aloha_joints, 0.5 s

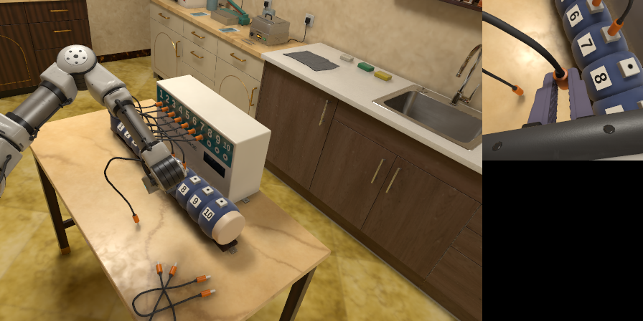R joints -31 115 104 123 -84 -106 6, 669 -43 997, 30 65 -70, 95 -16 27, 14. Torso joints 669. Base. Camera 267 -742 1687, 58 56 -59, 75 -64 13
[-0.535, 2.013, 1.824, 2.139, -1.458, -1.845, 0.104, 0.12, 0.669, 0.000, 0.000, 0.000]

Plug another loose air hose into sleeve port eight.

[-0.345, 1.993, 2.025, 1.813, -1.443, -1.935, 0.505, 0.00, 0.670, 0.000, 0.000, 0.000]
